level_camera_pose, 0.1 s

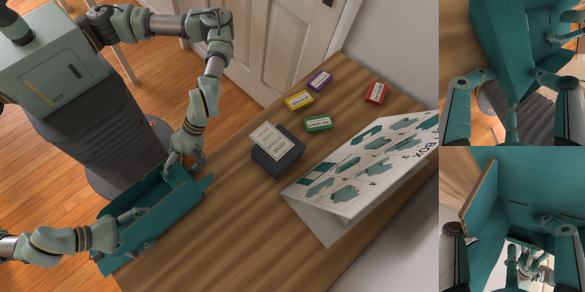R -257 762 121, 74 62 27, -28 -9 96, 75, tips 0 -46 147, 36 28 147, -39 22 146. L -183 756 293, -44 81 -39, -44 -57 -69, 63, tips 0 43 147, 33 -20 146, -32 -19 146. Base. Camera 804, -7 90 43, 100 7 0
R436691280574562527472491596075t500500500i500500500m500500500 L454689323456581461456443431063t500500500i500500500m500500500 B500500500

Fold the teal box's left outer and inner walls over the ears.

R437696280575561525473494596094t500502500i539484496 L454688323466581452464442427046t500493499i492505498m509507498
